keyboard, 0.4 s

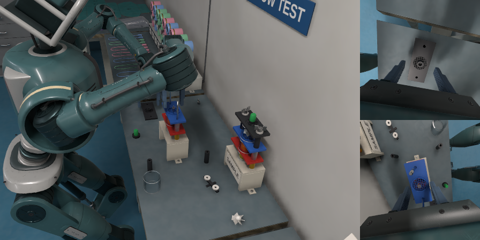R -8 583 918, 2 100 -6, -96 0 -27, 50. L -120 745 1165, -1 100 5, 97 0 24, 74. Base. Camera 790, 2 58 81, 100 -3 0

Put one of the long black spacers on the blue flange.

R> a31 r50 s47 k8 q7 l3 x14
